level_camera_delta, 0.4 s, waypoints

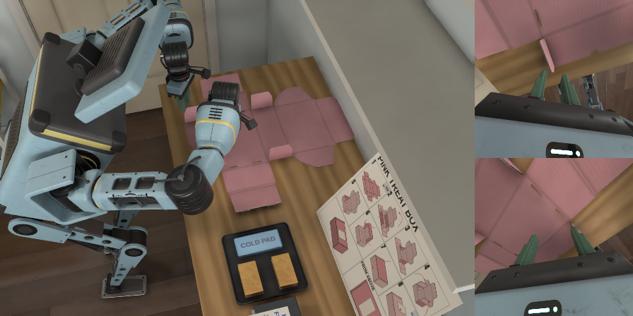R -60 1164 925, 0 100 0, -34 0 -94, 64. L -208 1172 1097, 1 100 -3, -32 -2 -95, 28. Base. Camera 1271, -2 80 59, 100 3 0

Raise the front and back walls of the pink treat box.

R562521537500569498544 L463517493506566497500 B500500500
